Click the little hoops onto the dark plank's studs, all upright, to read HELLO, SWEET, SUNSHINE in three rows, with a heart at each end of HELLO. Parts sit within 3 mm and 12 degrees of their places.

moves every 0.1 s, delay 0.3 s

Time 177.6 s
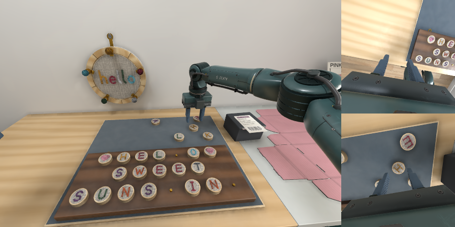C533 R525589377499600504599500517050e567530313 L404549302499599515600499508050e367531239

hold
R501513501
R501526501
R501527500
R500519499
R500510499
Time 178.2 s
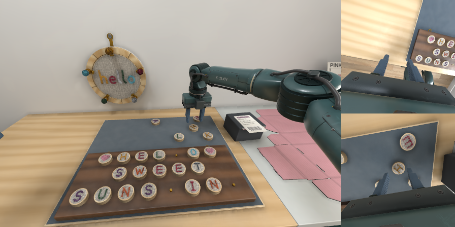C533 R525591378499600504599500517050e567531313 L404549302499599515600499508050e367531239

hold
hold
R500499500500500500481
hold
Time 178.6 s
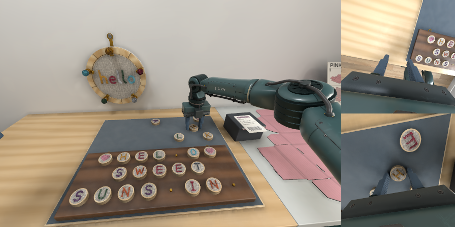C533 R525600378499600504599500517050e567536314 L404549302499599515600499508050e367531239

hold
hold
hold
hold
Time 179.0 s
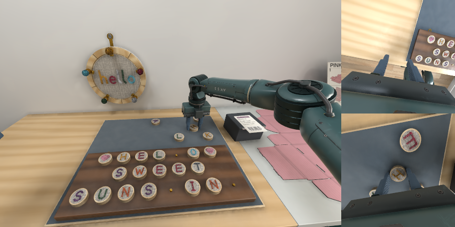C533 R525599378499600504599500517042e567536314 L404549302499599515600499508050e367531239

R500498500
R500486501
R499473499
R495469488500503500500
R492474477500507500500
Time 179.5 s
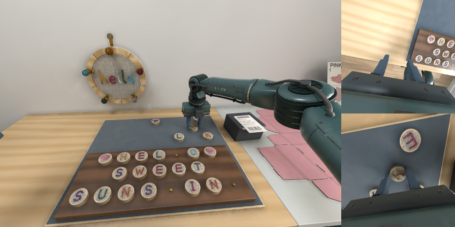C533 R525599378499600504599500517041e567536314 L404549301499599515600499508050e367531239

R488482466500510499500e517476490
R485489458500511500500
R484494454500511500500
R483498453500511500500
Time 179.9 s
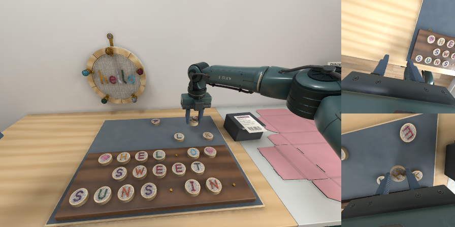C533 R523587371499600505600500509041e571528312 L404549302499599515600499508050e367531239

R483499454499511500500
R483500455499511500500e503487494
R483500454500512500500e501484493
R483499454500512501500e498485494
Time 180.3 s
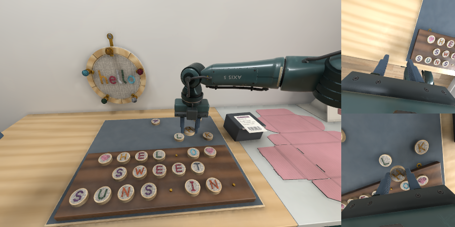C533 R516585350501600505600500493041e577520308 L404549302499599515600499508050e367531239

R483499454500511501500
R483499455499511500500
R483499455499511500500
R484500456500511500500e486485496
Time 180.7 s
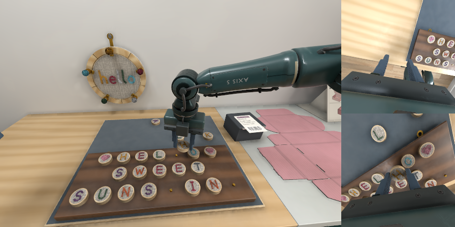C533 R509585330501600505597500475041e578514305 L404549302499599515600499508050e367531239

R488500464500510500500e486486496
R491500473500509500500
R495500487
R498500496499502500500
